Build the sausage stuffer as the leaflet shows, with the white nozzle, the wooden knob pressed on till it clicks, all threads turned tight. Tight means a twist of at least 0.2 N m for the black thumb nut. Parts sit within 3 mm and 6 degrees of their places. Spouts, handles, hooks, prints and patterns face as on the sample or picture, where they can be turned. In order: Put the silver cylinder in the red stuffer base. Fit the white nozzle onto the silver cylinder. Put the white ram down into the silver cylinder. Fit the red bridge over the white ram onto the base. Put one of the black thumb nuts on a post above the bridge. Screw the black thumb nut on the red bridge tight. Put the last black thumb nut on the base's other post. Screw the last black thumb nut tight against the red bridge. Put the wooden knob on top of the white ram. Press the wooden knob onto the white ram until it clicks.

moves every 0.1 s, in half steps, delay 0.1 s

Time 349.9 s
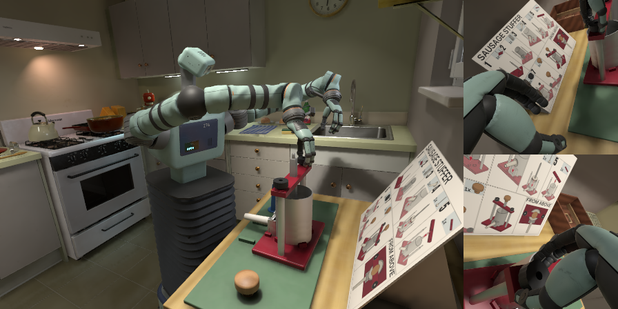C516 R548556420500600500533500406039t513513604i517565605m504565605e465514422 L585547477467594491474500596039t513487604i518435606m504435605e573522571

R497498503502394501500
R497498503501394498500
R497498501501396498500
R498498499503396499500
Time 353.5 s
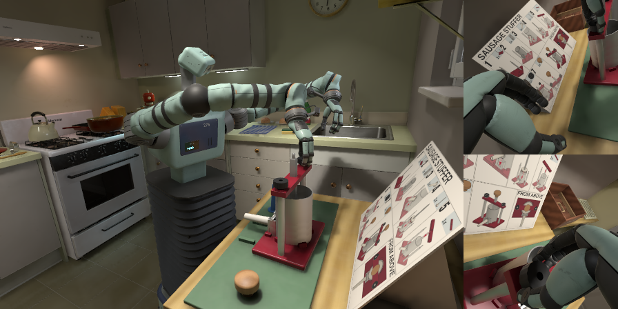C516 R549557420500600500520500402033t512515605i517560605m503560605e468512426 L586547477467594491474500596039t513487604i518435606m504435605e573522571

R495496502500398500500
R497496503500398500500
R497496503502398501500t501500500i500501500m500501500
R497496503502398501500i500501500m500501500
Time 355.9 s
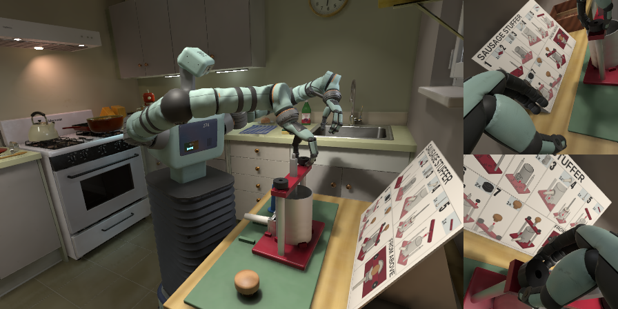C516 R548557420500600500539501408029t511517604i518558605m503559605e467511426 L585547477467594491474500596039t513487604i518435606m504435605e573522571

R496496498500598500500t503509499i500497500m500499500
R497496501498584499500t503514498i500494499m500497500
R496496500497548501500t503517497i500492498m500497499
R496496500499516502500t503514497i500493498
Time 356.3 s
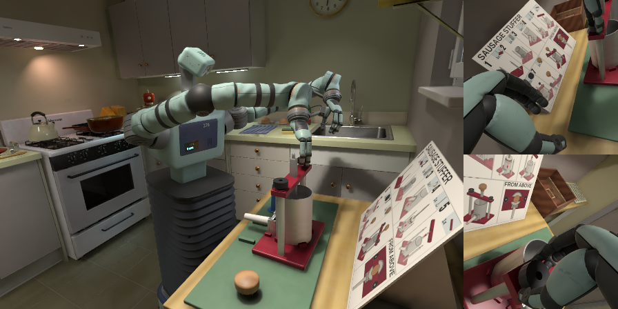C516 R548557420500600500475500403028t511517604i518558605m503558605e479513442 L585547477467594491474500596039t513487604i518435606m504435605e573522571

Rt503510498i499495499m500499499
Rt504508499i499497499
Rt503505499i500498499m501500500
R496496500500492500500t500502500i501499500m500500501
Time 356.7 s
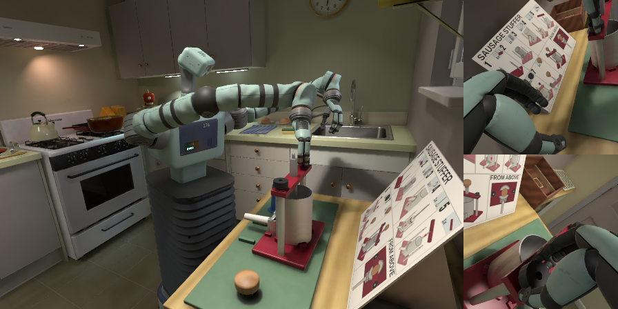C516 R548557420500600500472499404028t511517604i517558605m503558604e479513443 L585547477467594491474500596039t513487604i518435606m504435605e573522571

R496498500502478501500t499500500i501500500m500501500
R496498500502446501500t499499500i500501500m500501500
R496498500502414501500t499499500i500502500m500502500
R495496502503400499500t499498500i500504500m500503500
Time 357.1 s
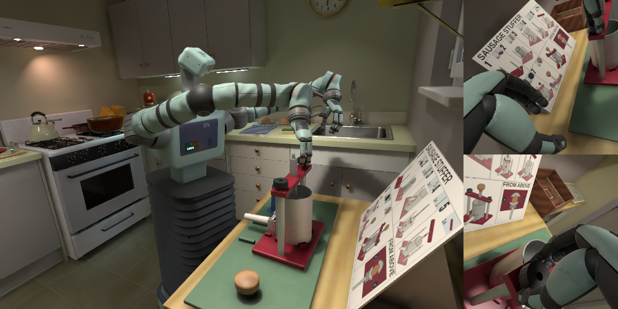C516 R549557420499600499492499400031t511515605i518558605m503559605e475510437 L586547477467594491474500596039t513487604i518435606m504435605e573522571

R495496502503398499500t499497500i500504500m500504500
R497496503502398501500
R498496504502396501500t501500500i500503500m500503500
R498498504502396501500
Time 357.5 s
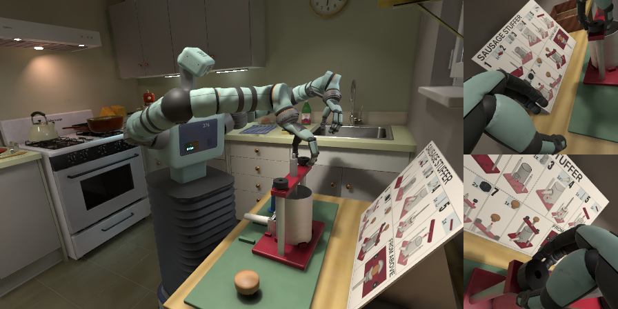C516 R548557421499600500570500429038t511512605i518563605m503563605e458517415 L585547476467594491474500596039t513487604i518435606m504435605e573522571

R496498500502398501500m500502500
R496496500503398499500t501501500
R496496500503398499500t501501500
R496498500503398499500
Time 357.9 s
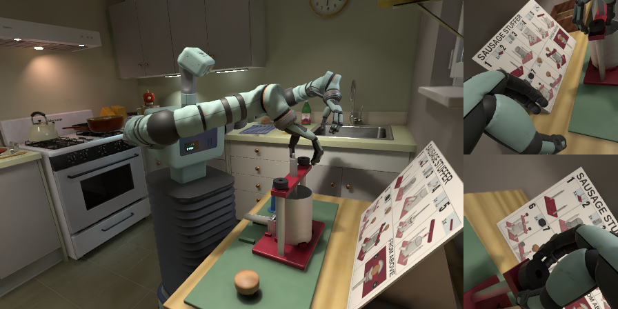C516 R548557421499600500600501498039t512513605i518564605m503565605e455529409 L585547477467594491474500596039t513487604i518435606m504435605e573522571

R495498502503400499500t501504500i499497500m500497500
R497498503501404498500t501506500i499496500m500496500
R497498501500418500500i500496500m500496500
R495498502498458499500t500502499i500499500m501500500
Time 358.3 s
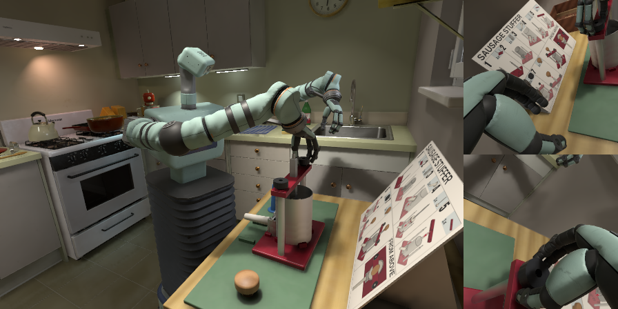C516 R548557421500600501580500560034t513516605i518562605m503563605e462533415 L585547477467594491474500596039t513487604i518435606m504435605e573522572

R495498502498506499500t500508498i500496499m500499499
R496496500498554499500t501516496i500492498m500497499
R496496500498586499500t502519496i500490498m500495499
R497496501500598500500t502518496
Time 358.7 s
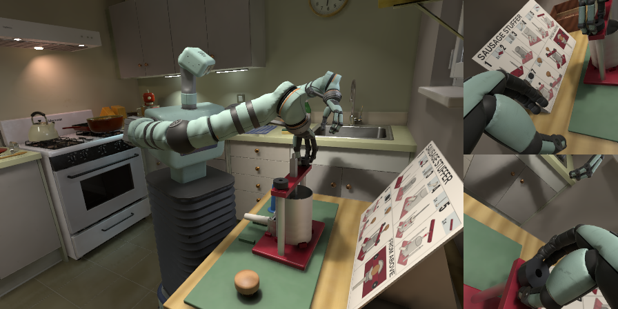C516 R548557421499600500580501560030t512518604i518560605m503561604e462533415 L585547477467594491474500596039t513487604i518435606m504435605e573522571

R499496502500600500500t502518495i499488497m500496499
R499496502500600500500
R499496502500600500500t502517496i499489497
R500496500501602498500t502515497i499490498
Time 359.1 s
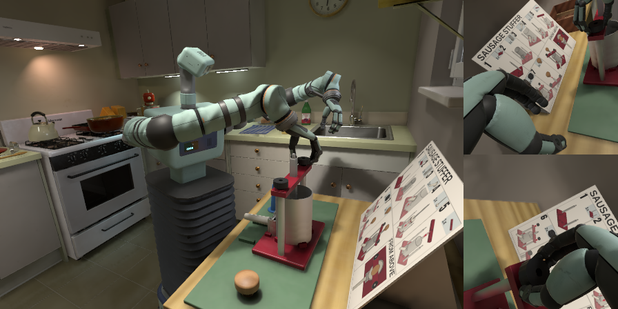C516 R548557421499600500598501480027t512519604i518559605m503559604e454523410 L585547477467594491474500596039t513487604i518435606m504435605e573522571

R500496500500602500500t503514497i499491498m500498500
R500496500499600502500t503513497i500493499
R498496499497602501500t503512497i500494499m500499500
R499496497497602501500t503510498i500495499
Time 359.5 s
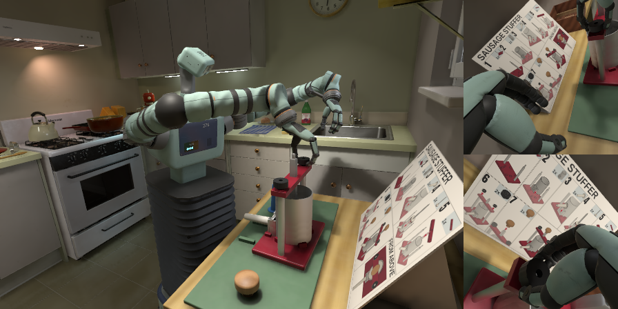C516 R548557421499600501556501417028t511518604i518559605m503559604e464512422 L585547477467594491474500596039t513487604i518435606m504435605e573522571

R499496497497600501500t503509498i500496499m501500500
R497496497497598501500t503508498i500497499m500501500
R496496498500586500500t503509498
R496496500500548500500t503513498i500496500m500499500
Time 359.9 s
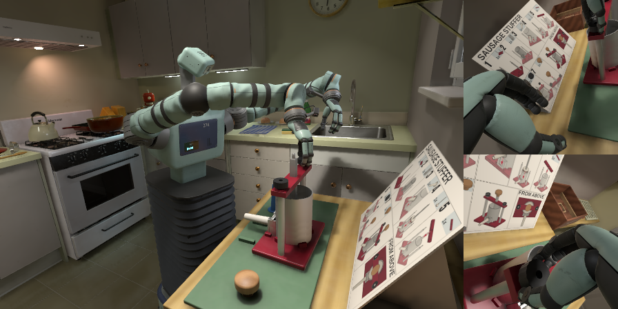C516 R548557420500600500485500401029t512517604i518558605m504559605e478512441 L585547477467594491474500596039t513487604i518435606m504435605e573522571

Rt504517496i499493498m500497499
R495496498500502500500t504520496i499490498m500495499
R495496498t504519496m500496499
Rt503517496i500492498m500498499
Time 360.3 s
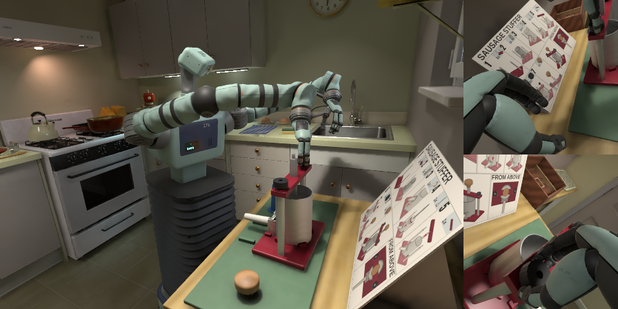C516 R548557420500600500472500404028t512518604i517558605m503558604e479513443 L585547477467594491474500596039t513487604i518435606m504435605e573522571

Rt502512498i500495499m500499500
R494496499499492502500t500503500i500498500
R494496499499478502500t500499500i500501500m500501500
R496496498502446501500t500499500i500501500
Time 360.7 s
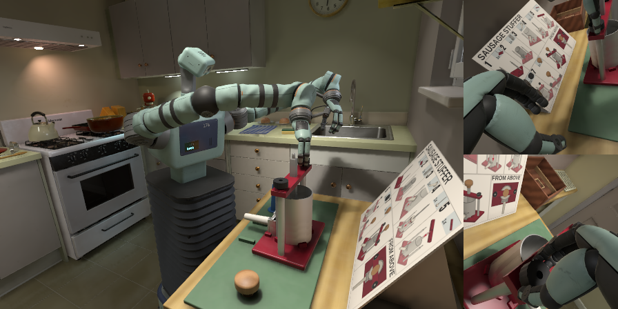C516 R548557420500600499476499403029t512517605i517559605m503558605e477512441 L585547477467594491474500596039t513487604i518435606m504435605e573522571

R496498500504414502500t500499500i500502500m500503500
R495498502502400501500t500498500i500503500m500503500
R495496502502398501500t499497499i500504500m500504500e437520417 Le502502495
R495494502502398501500
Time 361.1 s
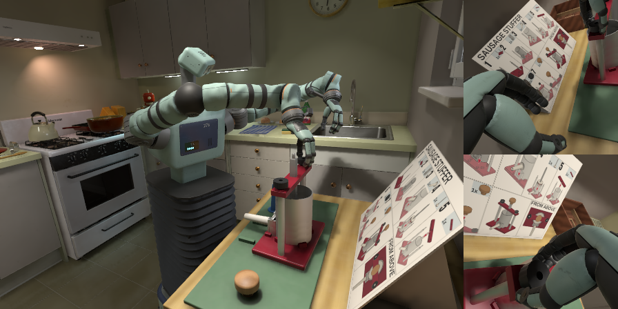C516 R548557420500600500529500404034t513514605i517561605m503561605e467510426 L585547477467594491474500596039t513487604i518435606m504435605e573522571

R497496503502396501500
R497496501502396501500t500501500i500501500m500501500
R497496501503398499500t500501500i500501500m500501500
R496496500503398499500
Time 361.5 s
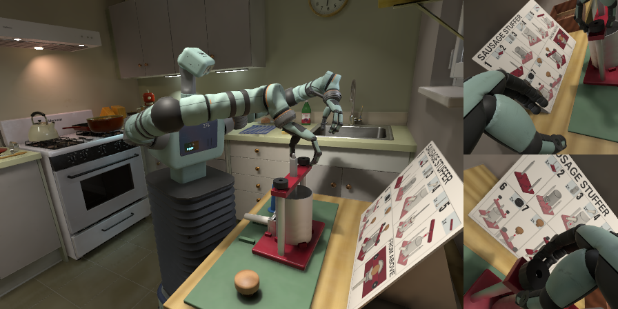C516 R548557421499600500592501460038t512513604i517564605m503564605e454523410 L585547477467594491474500596039t513487604i518435606m504435605e573522571

R496498500503398499500
R496498500503400499500
R496498500501400498500t500503500i501497500m500498500
R497498501501404498500t500505500i501495500m500496500
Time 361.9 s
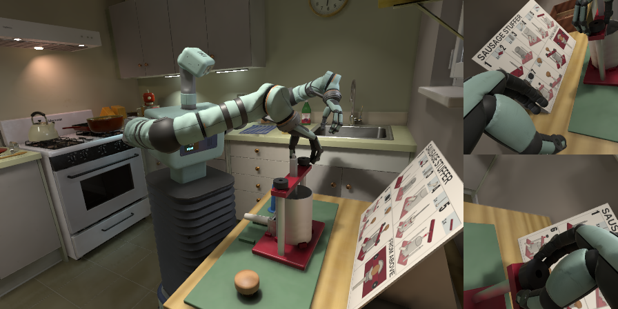C516 R548557421499600500594501535038t512513604i517564605m503564605e458533412 L585547477467594491474500596039t513487604i518435606m504435605e573522571

R497498501500418500500
R495498502500458500500t501500500i499500500m500501500
R494496504498504499500t501505499i499497499m501500500
R494496499497552501500t501513498i499493499m501498500
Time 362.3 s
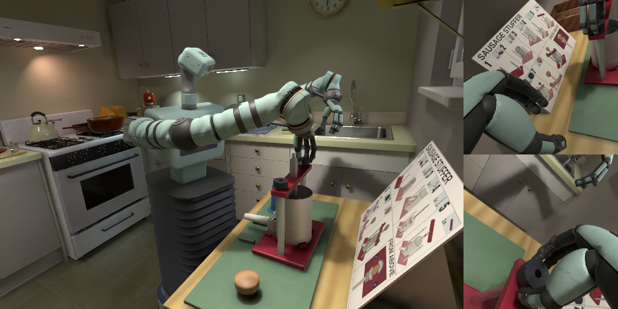C516 R548557421499600501568500573032t512516604i518560605m503561605e466532418 L586547477467594491474500596039t513487604i518435606m504435605e573522571

R496496498500586500500t502518496i500490498m500495499
R497496501498600499500t502517496i500489498m500495499
R497498501498600499500i500489497
R499498502501600498500t502517496i499486497m500495499
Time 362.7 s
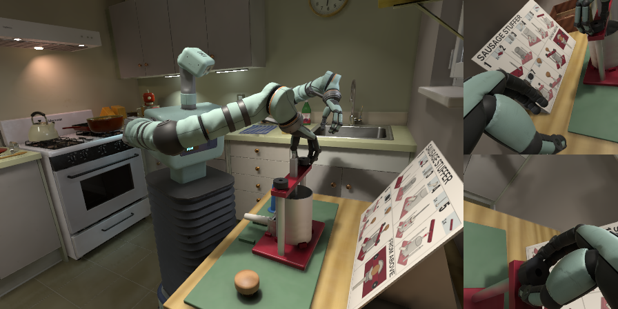C516 R548557421499600499599501517027t512520604i518560605m503559604e454529409 L585547476467594491474500596039t513487604i518435606m504435605e573522572

R499496502501600498500
R500496500500602500500i499488497m500496499
R498498499500602500500t502515497i500490498m500498500e537440545
R498498499500602500500t502511498i500493498m500499500
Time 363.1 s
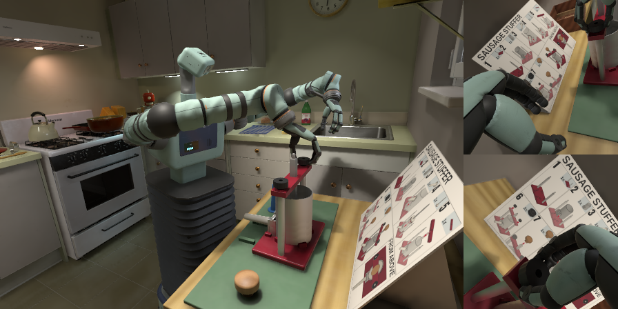C516 R548557421499600500583501444027t512519604i517558605m503558604e458516415 L585547477467594491474500596039t513487604i518435606m504435605e573522571

R498498499500602500500t502508499i500495499m500501501
R498498499499602502500t502506499i500497499
R496496498497600501500t502505499i500498499m500501500
R496498498497596501500t502504500i500498500
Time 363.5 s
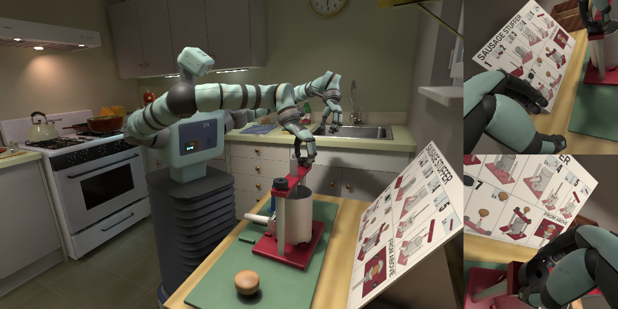C516 R548557421500600501521501402029t512517604i518559605m503559605e471509431 L585547477467594491474500596039t513487604i518435606m504435605e573522571

R496498498499584502500
R496496500500550500500t503510499i500496500m500499500
Rt503514497i500494498m500498499
Rt503511498i500495499
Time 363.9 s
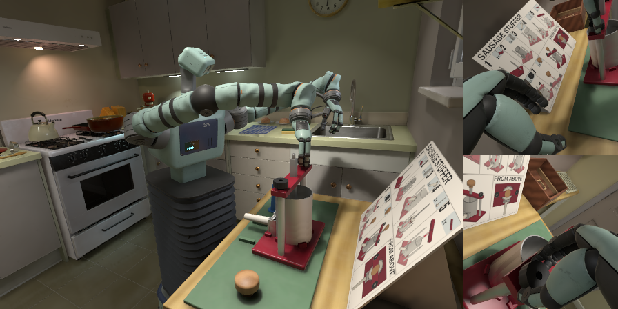C516 R548557420500600500472500404029t512517605i518559605m503559605e479512443 L586547477467594491474500596039t513487604i518435606m504435605e573522571

Rt503508499i500497499m500499500
Rt502505499i500498499m500501500
R496498500500492500500t500502500i500499500
R496498500502478501500t499500500i500501500
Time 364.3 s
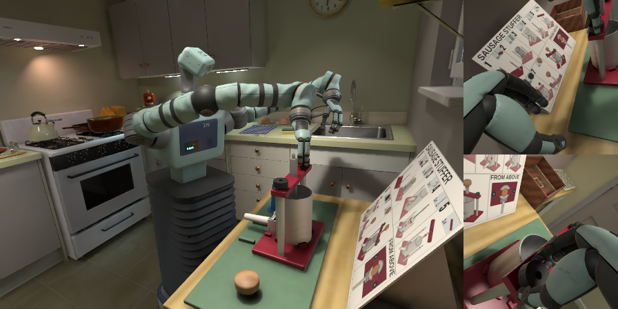C516 R548557420500600500472500404029t512517605i518558605m503559605e479512443 L585547477467594491474500596039t513487604i518435606m504435605e573522571

R496498500502444501500t499499500i500501500m500501500
R496498500502414501500t499499500i500502500m500502500
R495496502502400501500t500498500i500503500m500503500
R495496502502398501500t500497500i500504500m500504500
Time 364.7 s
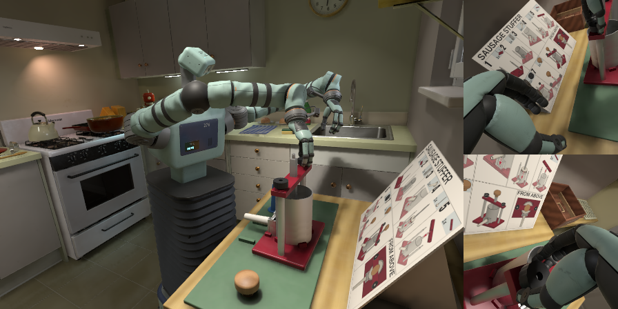C516 R548557420500600500520500402033t512514605i518560605m503560604e467509427 L585547477467594491474500596039t513487604i518435606m504435605e573522571

R497496503502398501500
R498496504502398501500t500499499i500503500
R498498504503398499500m500501500
R497498501503396499500t501501500m500501501
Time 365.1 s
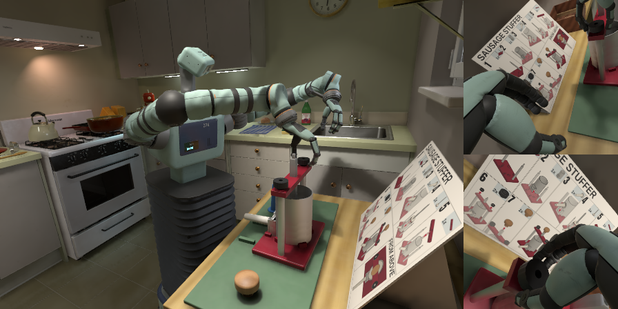C516 R548557421499600500576501436039t512512605i518563605m503564604e458516415 L585547477467594491474500596039t513487604i518435606m504435605e573522571

R496496500503398499500
R496496500503398499500
R496498500501398498500
R496498500501400498500t500504500i500497500m500496500
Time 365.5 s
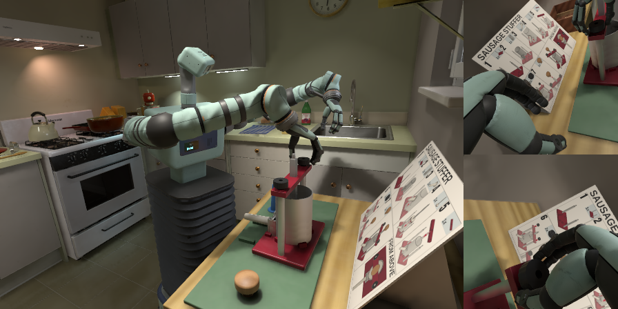C516 R548557421499600500600501508039t513513605i518564605m503565605e454528409 L585547477467594491474500596039t513487604i518435606m504435605e573522572

R496498500500404500500t500506500i500496500m500495500
R497498503500418500500i500496500
R496498505501458498500t500504499i500498500m500499499
R495496502500504500500t500510498i500495499m500497499
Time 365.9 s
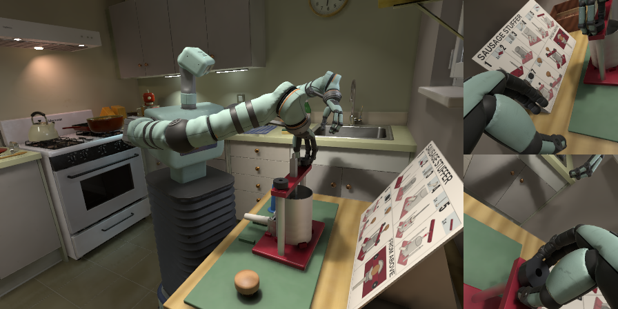C516 R548557421500600500568500573031t513517605i518561605m503560605e466532418 L586547477467594491474500596039t513487604i518435606m504435605e573522571

R496496500497554501500t501517496i500491498m500495498
R496496498497588501500t502520495i499489498m500495499
R497496501498598499500i499489498m500495499e444474464
R499496502501600498500
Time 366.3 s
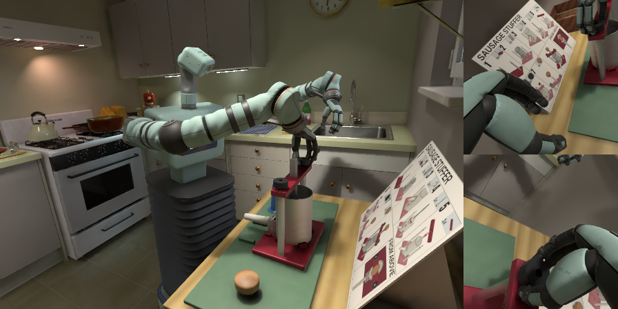C516 R548557421499600499593501536027t513519604i518560605m503559605e456530410 L585547476467594491474500596039t513487604i518435606m504435605e573522572

R499496502501600498500t501515496i500490498
R499496502500600500500t501512497i500493498m501497499
R500496500500600500500t501509499i500495499m501498500
R498496499500602500500t502507499i499497499m501499500
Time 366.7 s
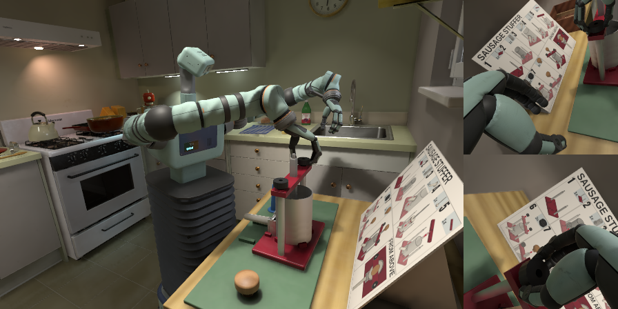C516 R548557421499600500592501461027t512518604i518559605m503558605e455517413 L585547477467594491474500596039t513487604i518435606m504435605e573522571

R498496499498602499500t502506499i499498500
R498498499497602501500t502505499i500499500m499500500
R498498499499602502500t502504499
R496496498499602502500i500499500m500501500
